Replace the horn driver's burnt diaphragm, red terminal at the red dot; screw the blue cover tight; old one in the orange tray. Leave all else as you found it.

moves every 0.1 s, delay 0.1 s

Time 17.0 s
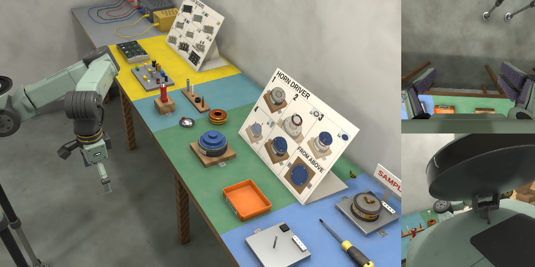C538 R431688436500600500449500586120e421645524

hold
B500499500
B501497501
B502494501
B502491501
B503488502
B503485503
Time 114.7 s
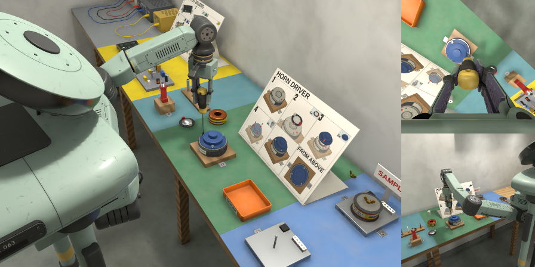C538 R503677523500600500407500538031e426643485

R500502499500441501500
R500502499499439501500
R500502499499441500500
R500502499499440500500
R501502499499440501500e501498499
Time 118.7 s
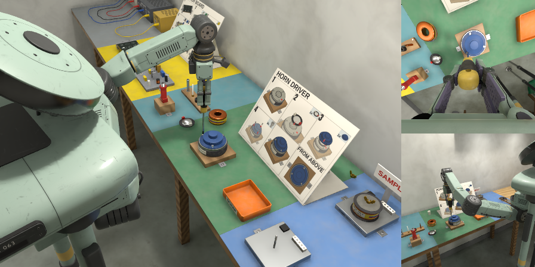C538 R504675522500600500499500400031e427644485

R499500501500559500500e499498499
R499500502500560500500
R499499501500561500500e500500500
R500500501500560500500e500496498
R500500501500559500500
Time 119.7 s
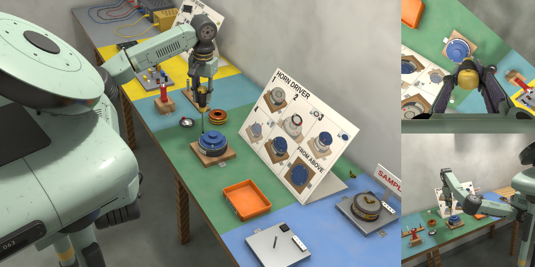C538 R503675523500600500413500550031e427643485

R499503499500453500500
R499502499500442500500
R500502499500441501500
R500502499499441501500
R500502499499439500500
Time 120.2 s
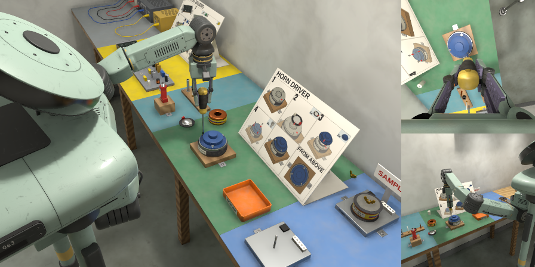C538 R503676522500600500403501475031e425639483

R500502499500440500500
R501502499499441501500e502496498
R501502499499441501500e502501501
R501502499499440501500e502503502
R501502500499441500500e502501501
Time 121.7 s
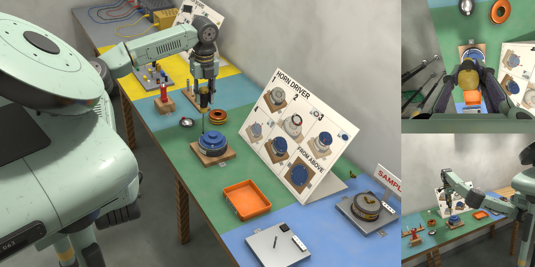C538 R504676522500600500589500546031e427634480

R499501501500445500500e499503501
R499498500500465500500
R500495500500491500500
R500495500500523500500e501508504
R501497499500547500500
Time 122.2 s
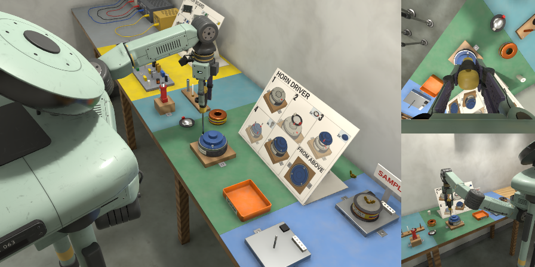C538 R504676523500600500534500594031e427635481

R501500499499558500500e502511506
R501500499500560500500
R501499499500560500500
R500500499500561500500
R500500499500559500500
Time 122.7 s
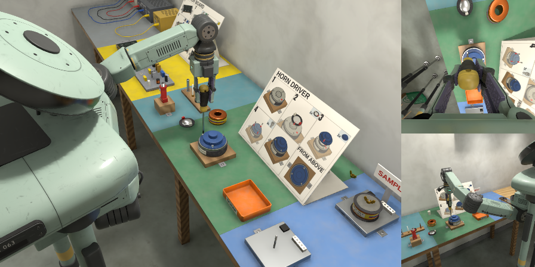C538 R505675522500600500598500521031e427641484

R500500499500559500500e500503501
R499500499500559500500e499498499
R498500499500559500500
R499500499500561500500e499503501
R499500500500560500500e499496498
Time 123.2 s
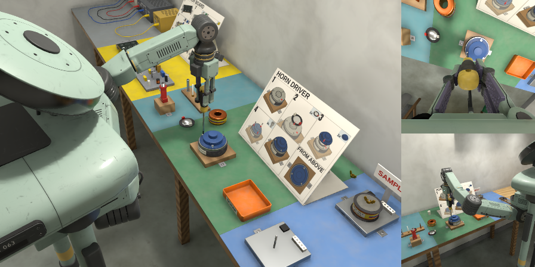C538 R504675522500600500562500422031e427644485

R499499500500560500500e499496498
R498499500500560500500
R499500501500560500500e499498499
R499501501500559500500
R499499501500559500500e499499499
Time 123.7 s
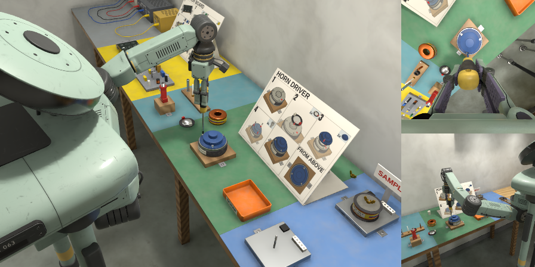C538 R504675522500600500456500410031e427643485

R500500501500560500500e499496498
R500500501500560500500
R500499501500560500500e500502501
R500500501500560500500e501499500
R500500501500555500500
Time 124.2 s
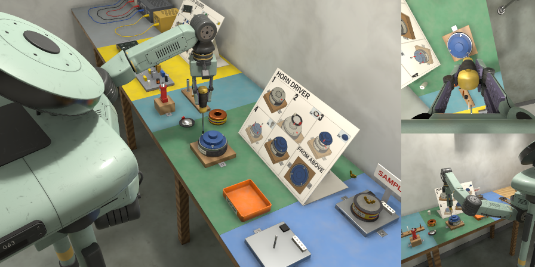C538 R503675522500600500400500501031e427644485

R500500501500535500500
R500500500500513500500
hold
hold
R500502500
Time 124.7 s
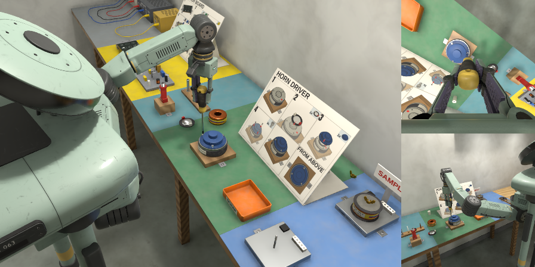C538 R503675523500600500414500551031e427645485

R500505500500496500500
R500505500500475500500
R500503500500453500500
R500502499500443501500
R500502499500442501500e498484493
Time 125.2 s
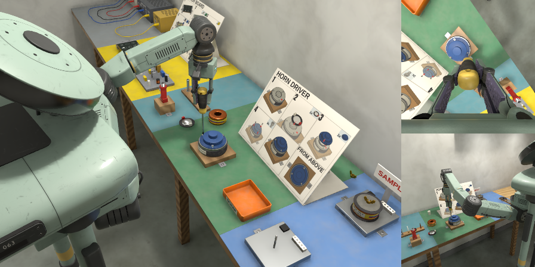C538 R503676522501600500402500517031e426644485

R500502499500441500500
R500502499499440500500
R500502499499441500500
R501502499499440501500e501491495
R501502499499441501500e502496498
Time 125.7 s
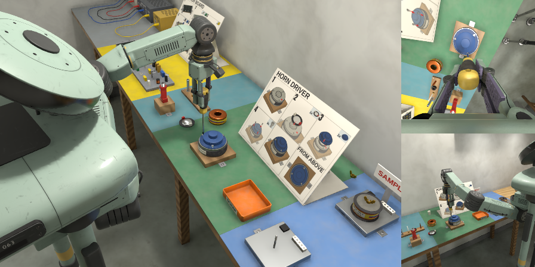C538 R504676522501600500440501420031e425636481

R501501499499441501500e502501501
R501501500499440500500e501502501
R501501500499442500500e502499500
R501501500499442500500e502501501
R501501500499441501500e503500501
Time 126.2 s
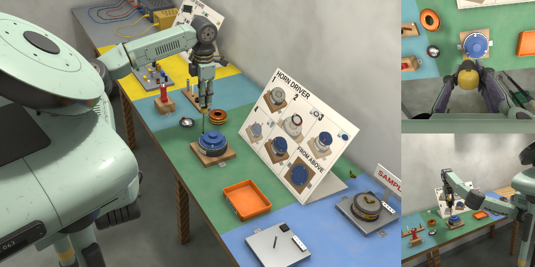C538 R504676522500600500544500410031e426635480

R501501500499441500500e502502502
R501501500500442500500
R500501501499442500500e501502501
R500501501499441500500e500503501
R500501501499441500500e500504502
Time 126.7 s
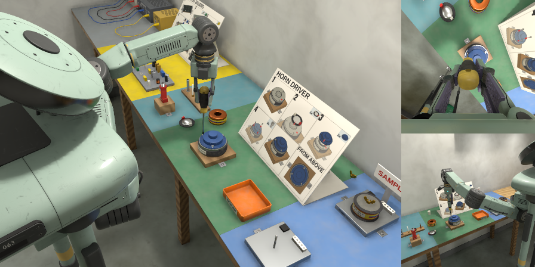C538 R504676522500600500600500500031e426634481

R500501501500441500500
R500501501500441500500e500502501
R499501501500441500500e499503501
R499501501500440500500
R499501500500446500500
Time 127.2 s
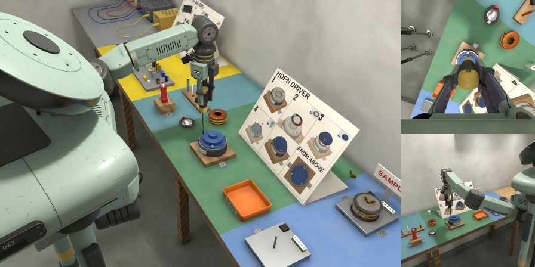C538 R504676523500600500544500590031e427635481

R499501500500465500500
R500501500500488500500
hold
hold
R500497500
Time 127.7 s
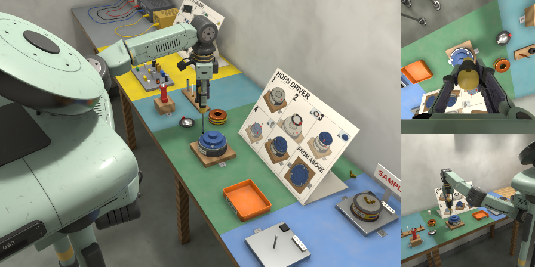C538 R504676523500600500493500600031e427631479

R500492500
R500489500
R500489499500502500500
R497487495500506501500e500503502
R493485490500512502500e496508503
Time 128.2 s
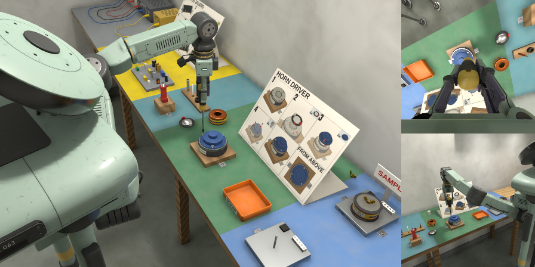C538 R504673523500600500495500600031e427629478

R488488483501521503500e489506500
R484495476501529505500e484508500
R482506474501535506500e480512500
R482517475501537506500e478515499
R484526477502538505500e477518499
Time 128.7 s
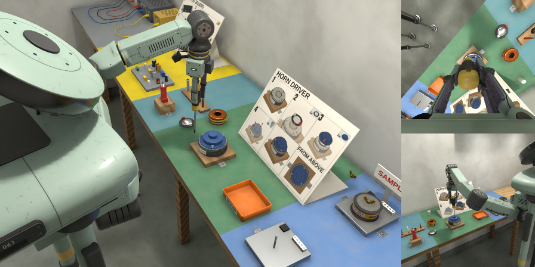C538 R497669513494600504537499593031e420634478

R486531480503537505500e477521500
R489535484503532504500
R492536488502526503500
R496532492501517502500
R499526494500509501500
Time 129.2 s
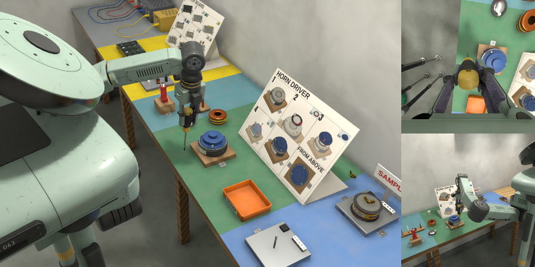C538 R491684503491599514583499556030e409645478

R503519492
R505513488499501499500
R508509483498500498500
R510512480496500498500
R512515479495500498500
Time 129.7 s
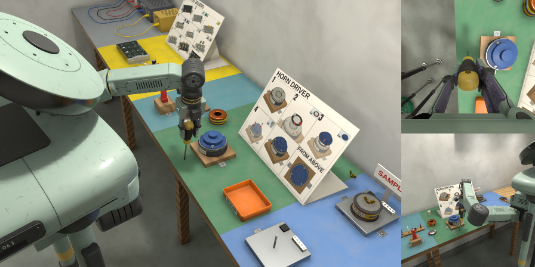C538 R491694498492598516589500546031e408649479

R511517479495500498500
R510519480496499497500
R510521481496499497500
R510520482495500498500e504516507
R509520482495500498500
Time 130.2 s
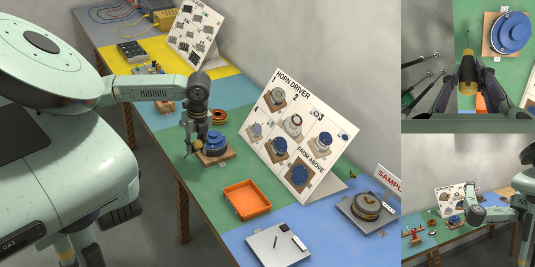C538 R498702486495599509589500546031e411652482

R508521484496500498500
R507522486497500498500
R506524487496500498500
R505525489496500498500
R504525491497500498500
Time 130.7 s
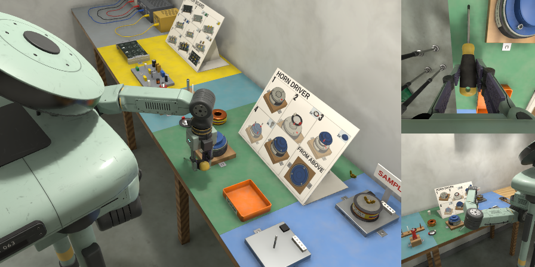C538 R502714477498600503589500546031e413659485

R504525492
R503523494
R502521495498500498500
R501515497
R501509499
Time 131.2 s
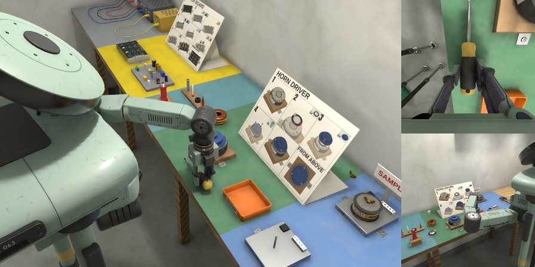C538 R504727473500600501589500546031e414665486

hold
hold
hold
R500501500499500500519
hold
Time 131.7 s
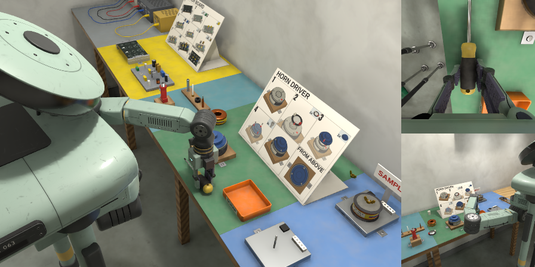C538 R504729473500600501589500546030e414666486

hold
hold
hold
hold
R500498500
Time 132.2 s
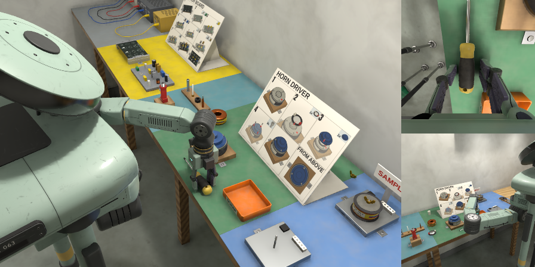C538 R504729473500600500589500546050e414666486

R500495500
R500489501500501500500
R500481502500503500500
R501473507500507500506e501491499
R503465514500512500500e504491500
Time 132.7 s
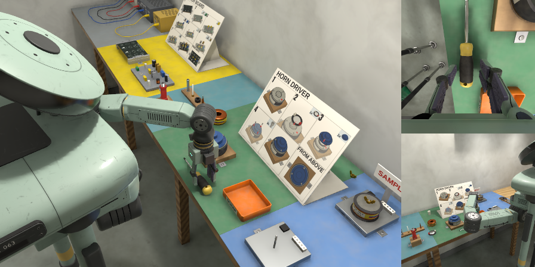C538 R504723474500600500590500543050e414664486

R505462523500517500500
R507464530500522500500
R508470538500525501500
R509479545500526501500e512483501
R511489549500526500500e514487502
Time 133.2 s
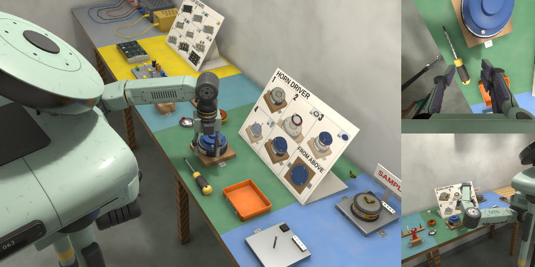C538 R507704489500600499600500507056e418659486

R511496553501526500500
R510504549501523500500
R508510540501518500500
R506513528501513499500
R504514516501508499500
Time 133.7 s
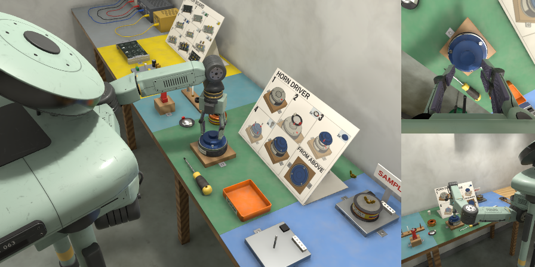C538 R512705514500600499594500466056e426658489

R502512508
R501508503
R500504500501500500500
hold
R500501500500500500460
